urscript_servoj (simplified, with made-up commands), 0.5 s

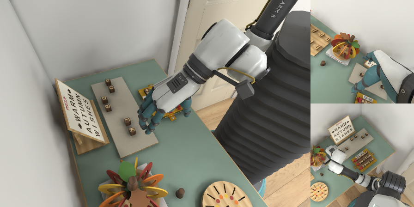R joints 7 6 119 -13 -94 27, 431 -304 202, 0 0 -100, 86 -51 0, 96, tips 15 -12 123, 21 104 125, 4 106 125, -12 107 122, -28 105 102. Torso joints 438. Base. Camera 686 -211 597, -56 -29 -78, -55 83 8
servoj([0.1260, 0.1012, 2.0798, -0.2213, -1.6408, 0.4645])
rq_move(0)
set_thumb([0.015, -0.012, 0.123])
set_index([0.021, 0.104, 0.125])
set_middle([0.004, 0.106, 0.125])
set_ring([-0.012, 0.107, 0.122])
set_little([-0.028, 0.105, 0.102])
set_torso([0.438])
set_base([0.000, 0.000, 0.0000])

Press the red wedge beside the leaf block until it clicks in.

halt
